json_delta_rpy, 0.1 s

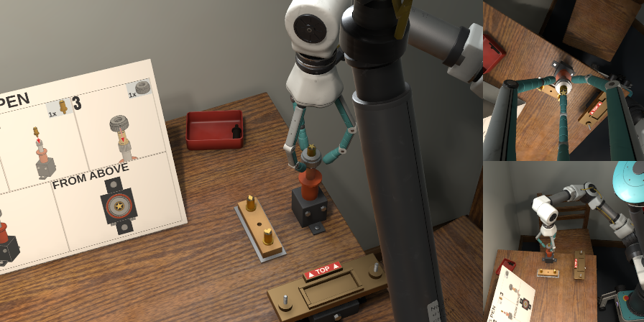R 645 -177 154, 0 0 -100, -99 16 0, 37, tips 0 -25 199, 22 12 199, -22 12 199. Base. Camera -86 353 1134, 59 -32 -74, -51 -86 -4

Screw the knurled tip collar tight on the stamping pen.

{"arm": {"position": {"x": 0.1, "y": -0.4, "z": 0.2}, "rotation": {"roll": 0.0, "pitch": 0.0, "yaw": 11.7}}}
